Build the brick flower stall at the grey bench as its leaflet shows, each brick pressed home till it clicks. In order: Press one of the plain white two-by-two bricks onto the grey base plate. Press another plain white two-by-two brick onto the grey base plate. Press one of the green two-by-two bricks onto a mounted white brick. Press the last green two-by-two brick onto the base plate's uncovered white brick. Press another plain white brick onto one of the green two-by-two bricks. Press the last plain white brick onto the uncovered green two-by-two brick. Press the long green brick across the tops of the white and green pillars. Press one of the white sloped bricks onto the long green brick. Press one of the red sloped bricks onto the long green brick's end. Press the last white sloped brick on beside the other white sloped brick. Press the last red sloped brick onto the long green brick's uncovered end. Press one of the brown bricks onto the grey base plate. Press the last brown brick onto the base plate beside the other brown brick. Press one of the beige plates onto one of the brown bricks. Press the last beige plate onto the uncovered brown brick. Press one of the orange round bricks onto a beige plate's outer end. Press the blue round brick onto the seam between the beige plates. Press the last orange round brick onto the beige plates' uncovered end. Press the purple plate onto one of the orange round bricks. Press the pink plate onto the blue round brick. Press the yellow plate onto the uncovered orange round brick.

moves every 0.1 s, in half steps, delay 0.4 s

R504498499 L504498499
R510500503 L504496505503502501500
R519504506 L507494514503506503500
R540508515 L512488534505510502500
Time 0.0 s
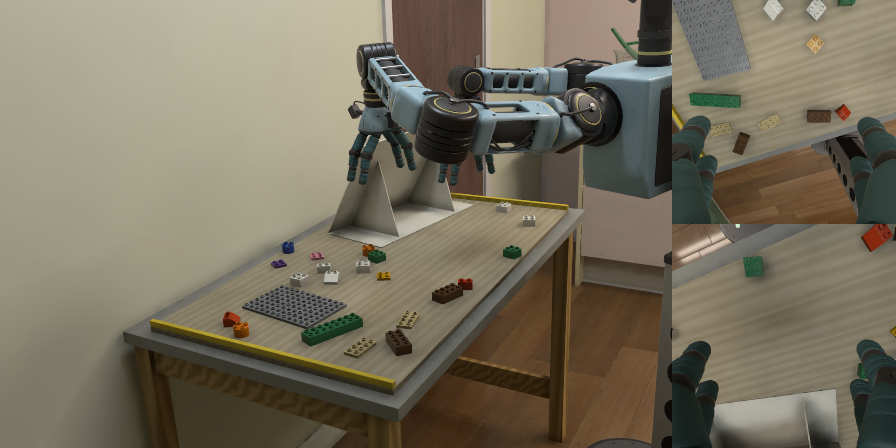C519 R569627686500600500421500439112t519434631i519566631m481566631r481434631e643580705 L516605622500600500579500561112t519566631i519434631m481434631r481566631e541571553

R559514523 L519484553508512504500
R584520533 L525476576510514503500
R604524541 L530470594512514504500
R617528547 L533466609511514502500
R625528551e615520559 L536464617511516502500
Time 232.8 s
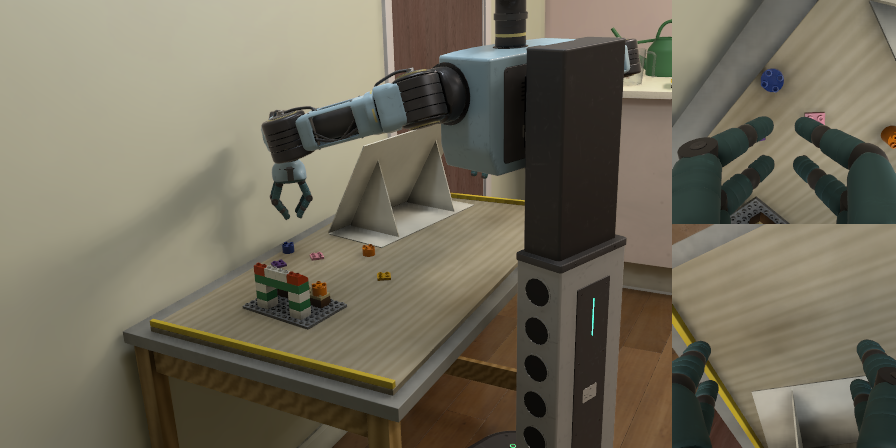C519 R597639739500600500421500439112t519434631i519566631m481566631r481434631e671571726 L461649698500600500599500514016t518516631i519484631m481484631r481516631e470584621

L494532502501534502500
L500518500501522502500
hold
L499502498
hold
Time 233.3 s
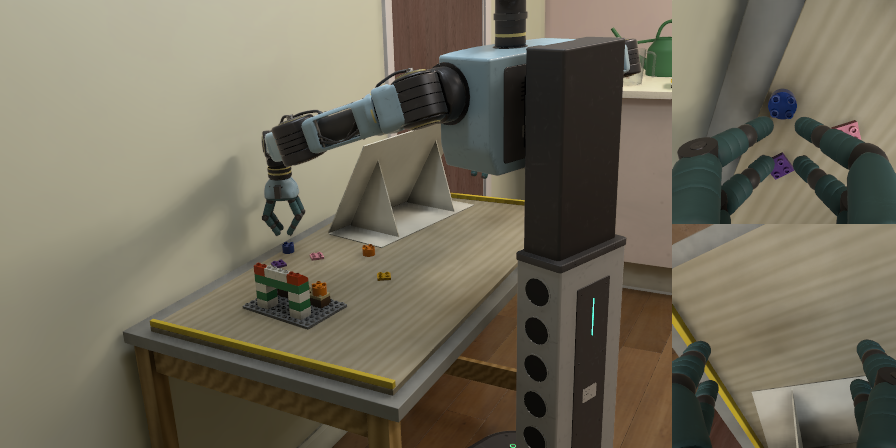C519 R597639739500600500421500439112t519434631i519566631m481566631r481434631e671571726 L456661701500600500599499483016t518516631i519484631m481484631r481516631e474588629

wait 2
L499508498
L499516498
L499524498
L499528498500498500500
L499526498
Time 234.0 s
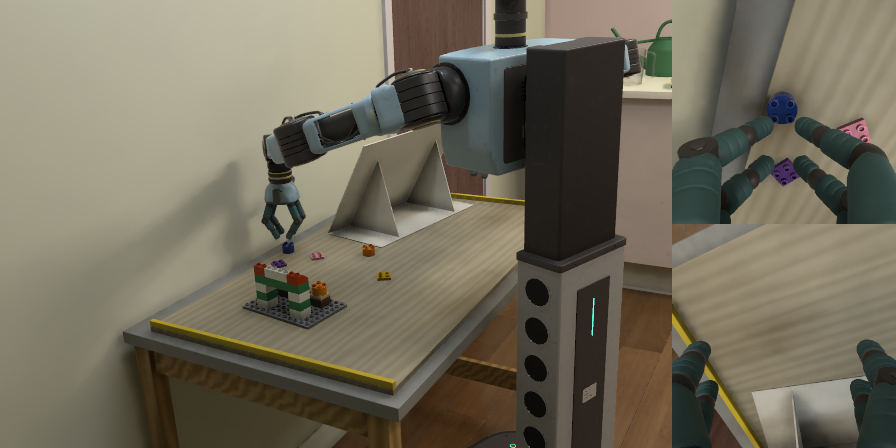C519 R597639739500600500421500439112t519434631i519566631m481566631r481434631e671571726 L455662702500600500597500476016t518516631i519484631m481484631r481516631e475589630

L499524496t500496500i500505500m500505500r500495500
L499516496
L501510497t500496500m500505500
Lt500496500i500505500m500505500r500495500
Lt500496500m500505500r500495500
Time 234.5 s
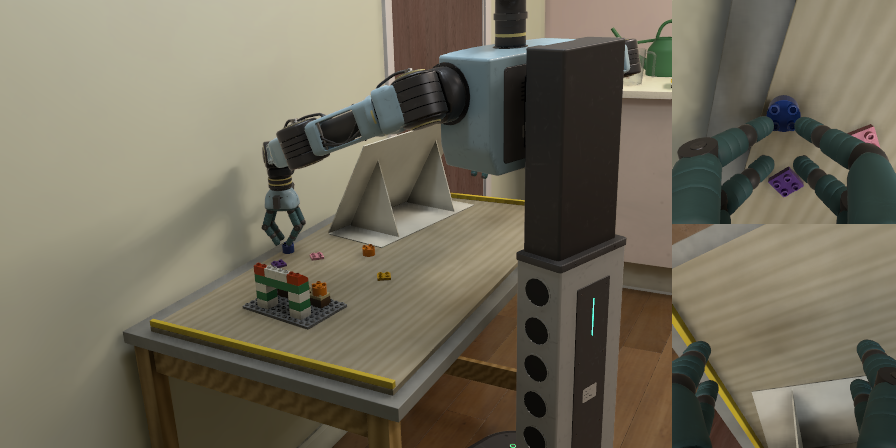C519 R597639739500600500421500439112t519434631i519566631m481566631r481434631e671571726 L455667702500600500597500477016t518516631i519484631m481484631r481516631e476591631

Lt500495500i500505500m500505500
L499500498t500495500i500506500m500505500r500495500
L499492498t500499499i500507499
L499478498t500496498i500506497m500504498r500496498
L501452496t500490496i500514493m500512494r500489494
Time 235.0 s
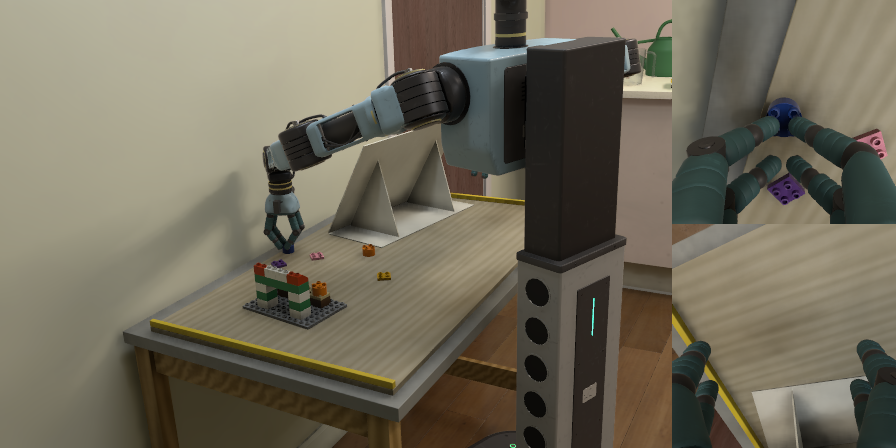C519 R597639739500600500421500439112t519434631i519566631m481566631r481434631e671571726 L455669702500600500597500477006t518511631i519489631m481491631r481509631e477592632

L503430490502498499500t500485493i500521488m500519489r500482489
L505430483500490500500t500484492i500523487m500520488r500480488
L506442481499478498500r500481489
L506458476499468498500m500519489
L507466472499460498500
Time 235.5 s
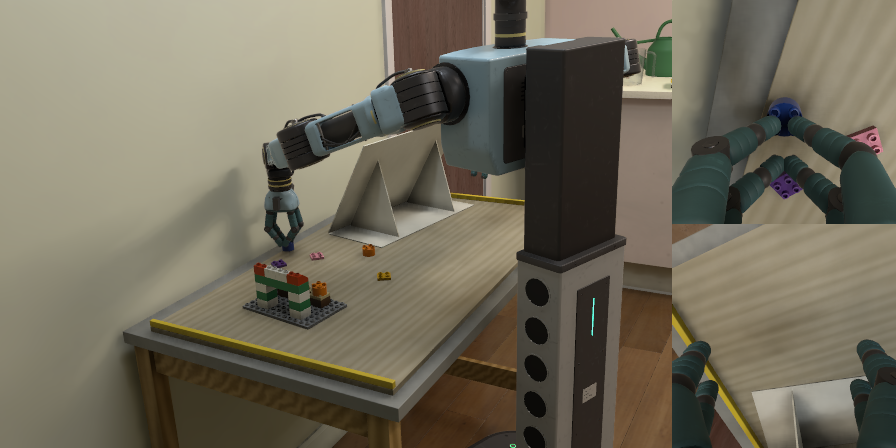C519 R597639739500600500421500439112t519434631i519566631m481566631r481434631e671571726 L455666702500600500597500477005t518510632i519489632m481494631r481506631e476590631

L509472465500456500500
L509476461500454500500
L512482455500452500500
L512486451499452498500
L514492446499454498500
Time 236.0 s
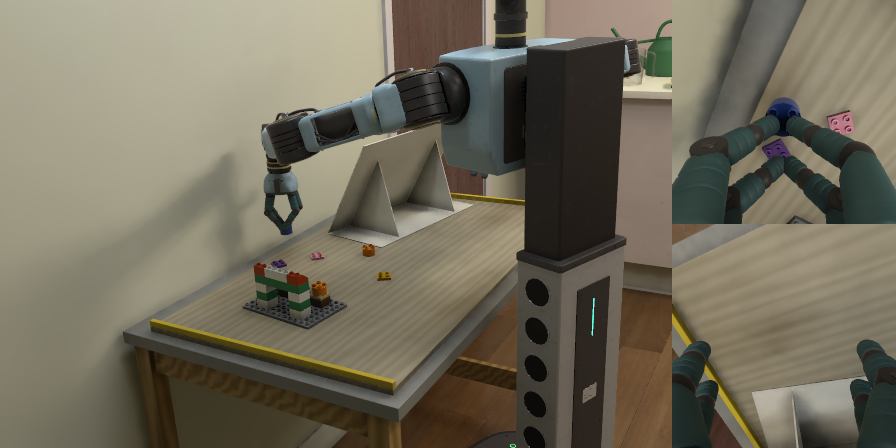C519 R597639739500600500421500439112t519434631i519566631m481566631r481434631e671571726 L456654698500600500600500493004t518509631i519489632m481495631r481505630e471586624

L514496444499454498500
L514498444500454500500
L514500444500454500500
L514502444500454500500
L514502444499454498500
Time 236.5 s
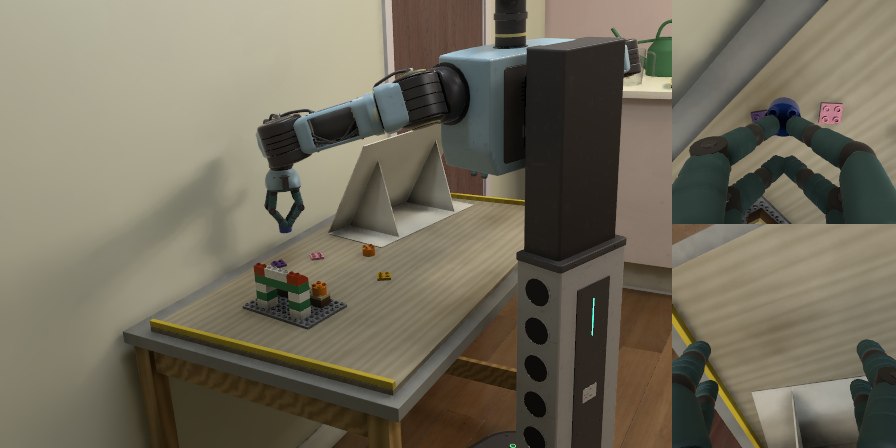C519 R597639739500600500421500439112t519434631i519566631m481566631r481434631e671571726 L458651689500600500596500528004t518509631i519489632m481495631r481505630e468585613

L514502446499454498500
L516502445499454498500
L516502445500454500500
L516502443500454500500
L514502444500454500500
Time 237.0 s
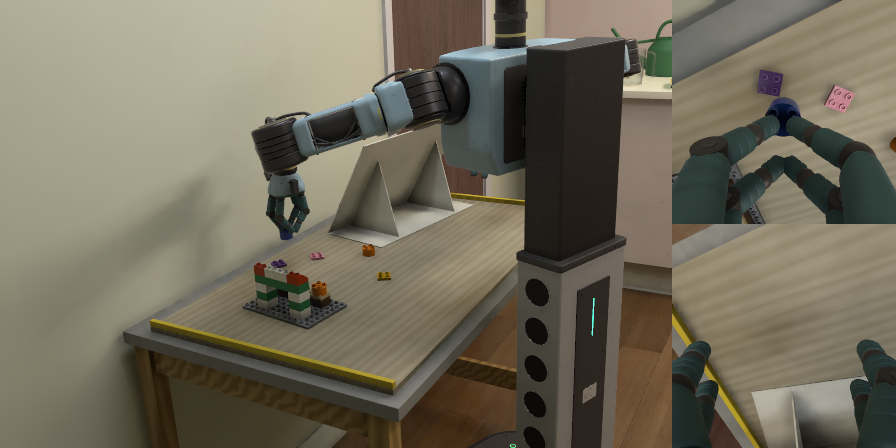C519 R597639739500600500421500439112t519434631i519566631m481566631r481434631e671571726 L461651677500600501581500559004t518509631i519489632m481495631r481505630e467584601

L514502444499452498500
L514500446499452498500
L514500446497454499500
L514502444498454501500
L514502444500454500500
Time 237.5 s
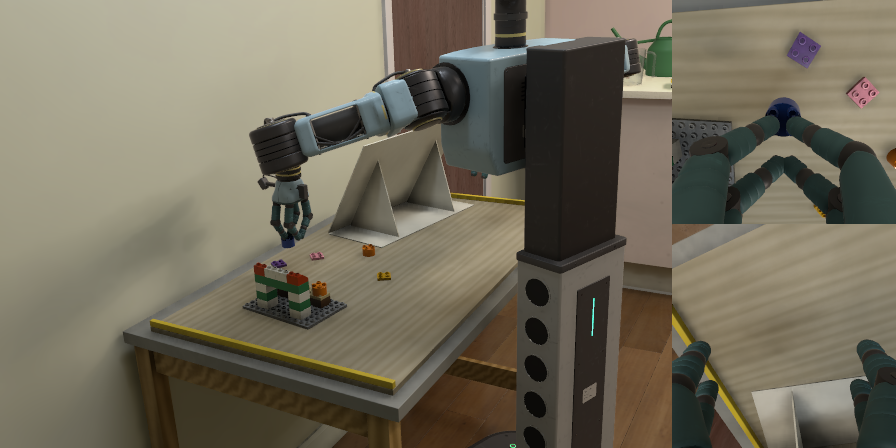C519 R597639739500600500421500439112t519434631i519566631m481566631r481434631e671571726 L464651665500600501556500583004t518509631i519489632m481495631r481505630e468582590

L514502444500454500500
L516502443499454498500
L516502445499454498500
L514502446499454498500
L514502446500454500500
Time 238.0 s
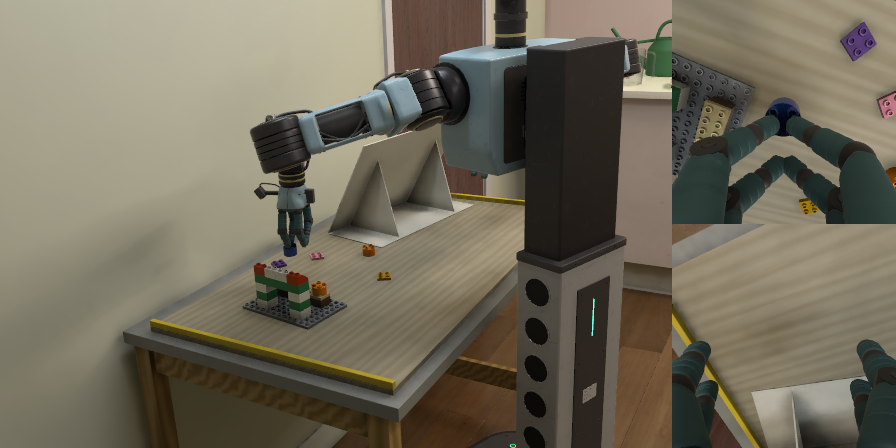C519 R597639739500600500421500439112t519434631i519566631m481566631r481434631e671571726 L467652654499600501524500597004t518509631i519489632m481495631r481505630e470578579

L514504446500454500500
L514506450500454500500
L513508455499454498500
L511508460497454499500
L509510465497454499500
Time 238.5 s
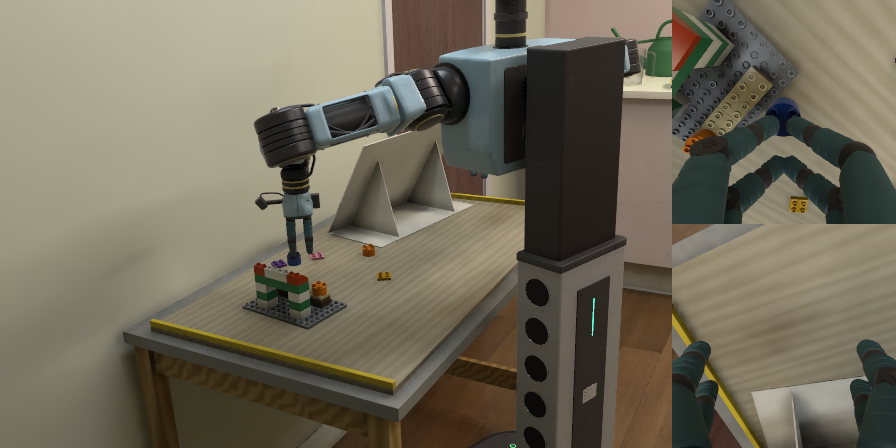C519 R597639739500600500421500439112t519434631i519566631m481566631r481434631e671571726 L470652642500600501490499599004t518509631i519489632m481495631r481505630e473573569

L508514469498454501500
L506514476500454500500
L505514483500454500500
L503514490500454500500
L502514495500458500500
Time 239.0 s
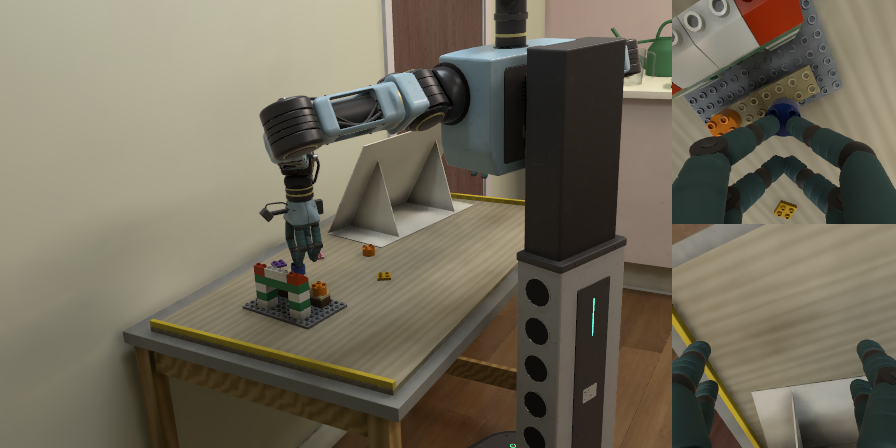C519 R597639739500600500421500439112t519434631i519566631m481566631r481434631e671571726 L472654633500600500457500590004t518509631i519489632m481495631r481505630e477568563

L501510497500464500500
L502506499500478500500
hold
L502500499500496500500
hold
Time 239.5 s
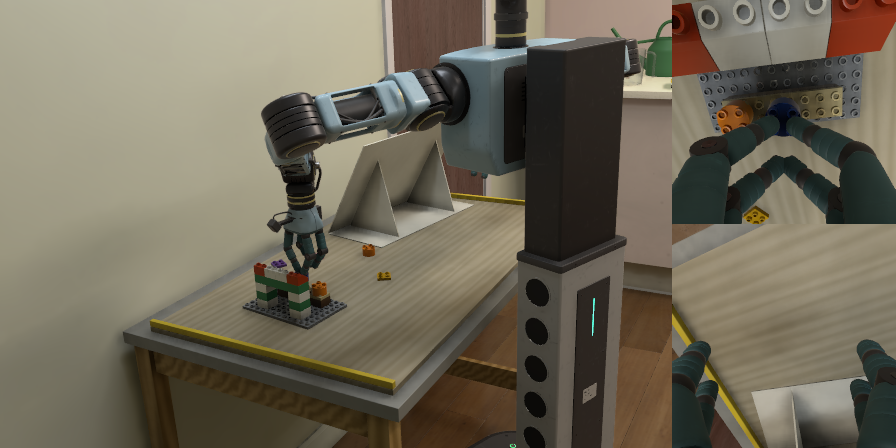C519 R597639739500600500421500439112t519434631i519566631m481566631r481434631e671571726 L473657630500600500429500571004t518509631i519489632m481495631r481505630e477567562

hold
hold
L504510499
L504518501
L501516502
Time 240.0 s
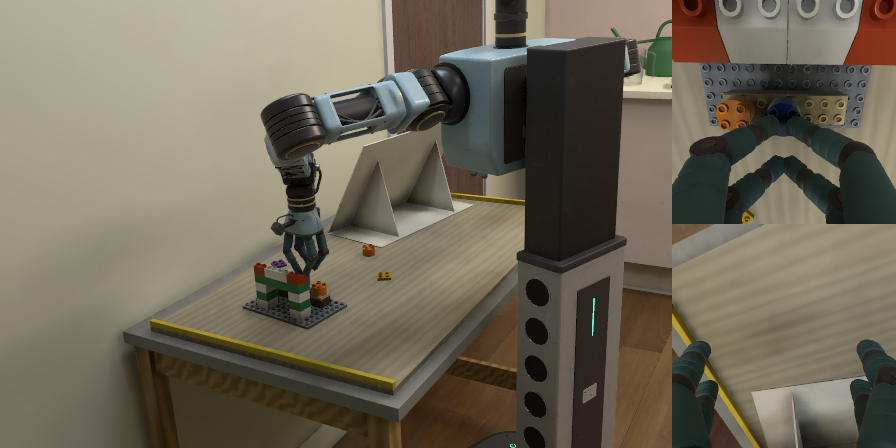C519 R597639739500600500421500439112t519434631i519566631m481566631r481434631e671571726 L473658630500600500422500563004t518509631i519489632m481495631r481505630e477568562

L497510503
L494504502
L496502499
L501500497
L505498496
L503506497
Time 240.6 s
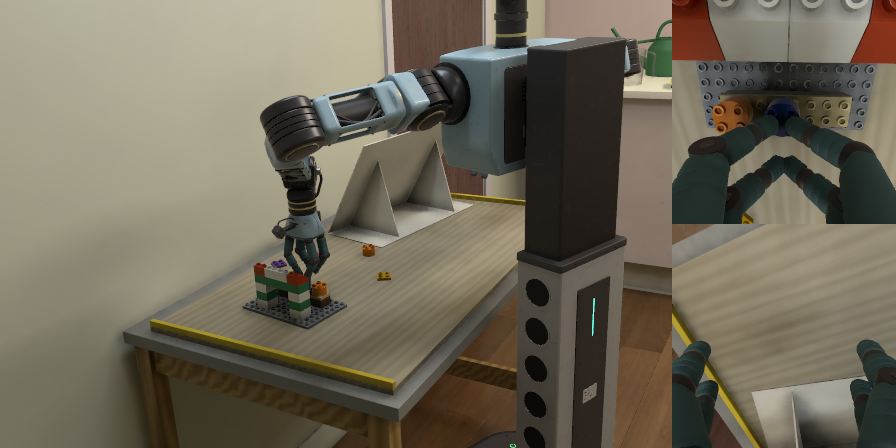C519 R597639739500600500421500439112t519434631i519566631m481566631r481434631e671571726 L473660630500600499422500563004t518508630i519487633m481495631r481505630e477569563

L502514499
L502520499
L503524497
L503524497502498499500
L505524496
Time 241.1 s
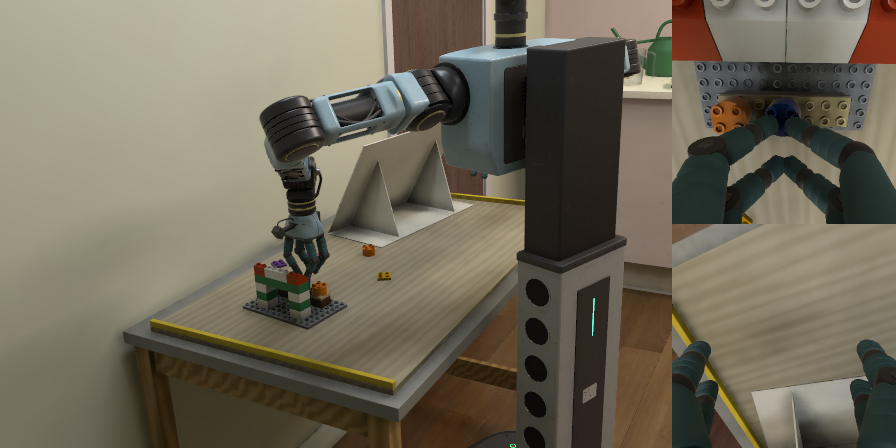C519 R597639739500600500421500439112t519434631i519566631m481566631r481434631e671571726 L473660630500600500422500563005t518508630i519487632m481495631r481505630e477569563

hold
hold
hold
R502494499 L502514499t500485494i500520491m500516491r500484491
R506490498 L500508500t500493497i500510496m500506496r500494496
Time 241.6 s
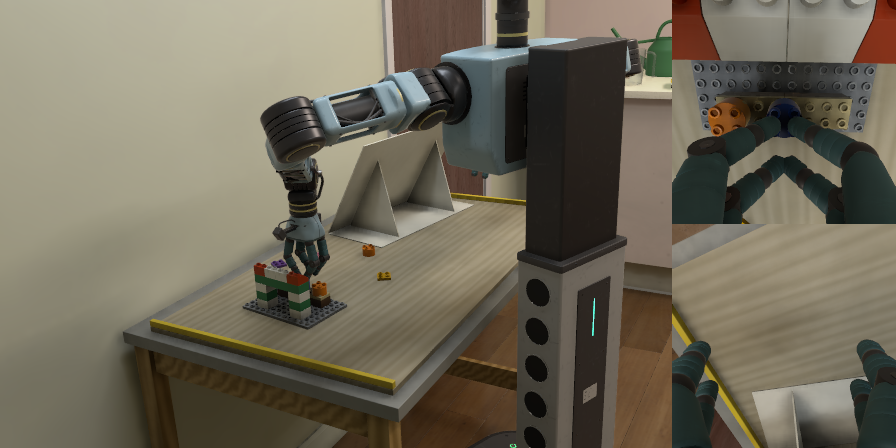C519 R597639739500600500421500439112t519434631i519566631m481566631r481434631e671571726 L473661630498600499422499563005t518511631i519490631m481495631r481505630e476569564

R506490498 L500504500t500502500i500498500m500494500r500506500
L500498500t500505500i500494500m500489500r500510500
L500488500t500506501i500493501r500509501
L502478499501502497500t500506501i500493501m500494501
L503474501500512500500i500496501
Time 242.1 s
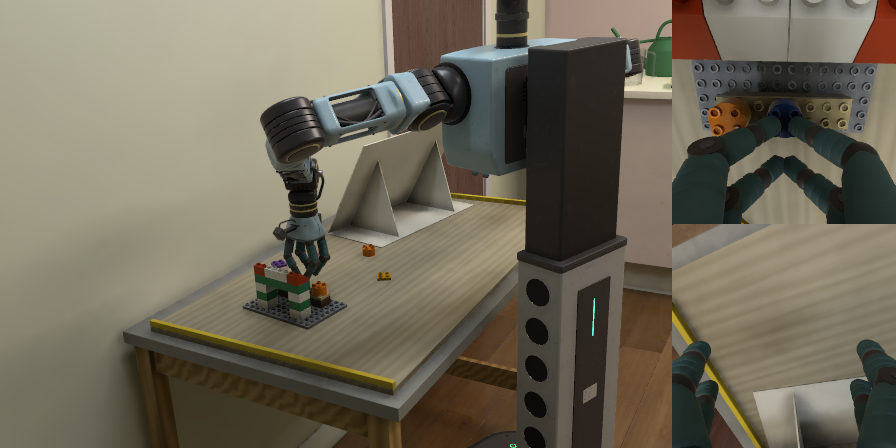C519 R598638739500600500421500439112t519434631i519566631m481566631r481434631e672571726 L473662630499600499422499562005t518511631i519490631m481494630r481506630e476570564

L504476505500522500500t501500500i500499500
L506480511500534500500t500499500i500501500
L507484514500540500500
R500500500 L509488520500544500500
L511492524500546500500
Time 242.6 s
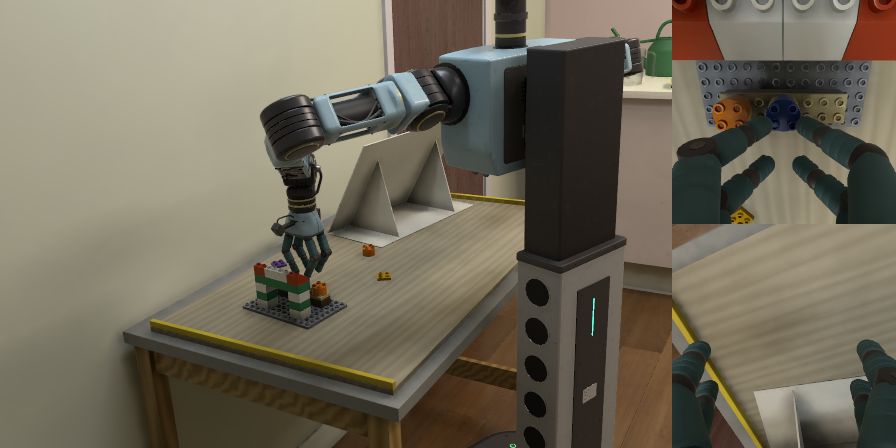C519 R598638739500600500421500439112t519434631i519566631m481566631r481434631e672571725 L473658630500600500424500565018t518517631i519483631m481484631r481515631e477568563

L511492530500548500500
L512494532502548499500
L515494535502546499500
L516496539500546500500
L518496543500546500500
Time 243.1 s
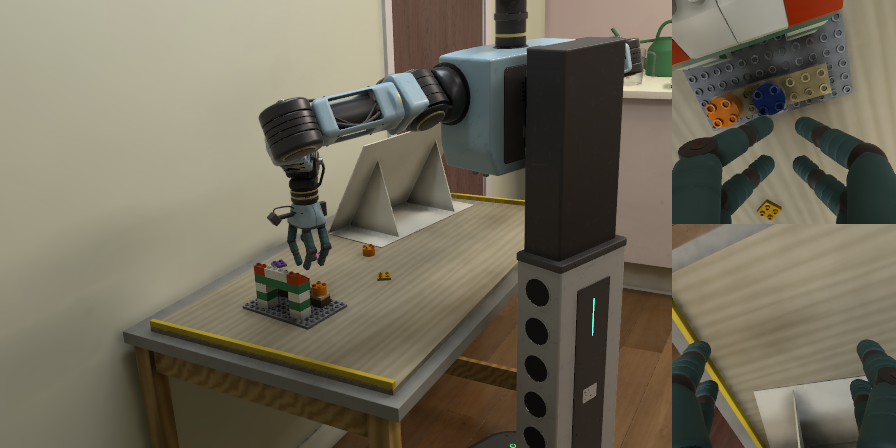C519 R598638739500600500421500439112t519434631i519566631m481566631r481434631e672571725 L474656634500600500447500585016t518516631i519484631m481484631r481515631e476569564

L518498544500546500500
L518498544500546500500e483520540
L518500543500546500500
L518498544503548501500
L518498544502548499500
